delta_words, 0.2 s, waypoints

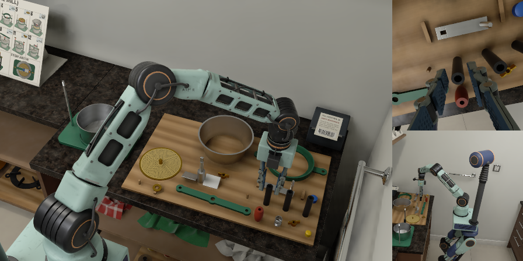R 242 1096 872, 1 100 -1, 94 -1 -34, 33. Base. Camera 2013, 2 71 71, 100 -2 0

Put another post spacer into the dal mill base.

R right 0 tipaway 0 close 33 B500500500
